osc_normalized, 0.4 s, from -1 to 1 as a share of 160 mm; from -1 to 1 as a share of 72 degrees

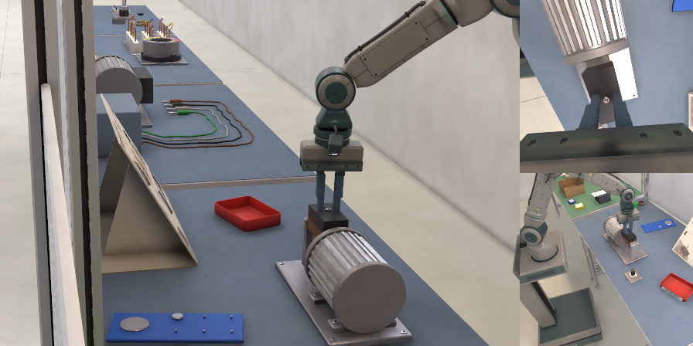R 555 -90 1012, 0 0 -100, 100 0 0, 19. Base. Camera 809 1425 1570, -8 -95 -31, -100 7 3

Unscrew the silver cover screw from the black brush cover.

[0.001, 0.000, -0.002, 0.002, 0.001, -0.677, 0.65, 0.000, 0.000, 0.000]
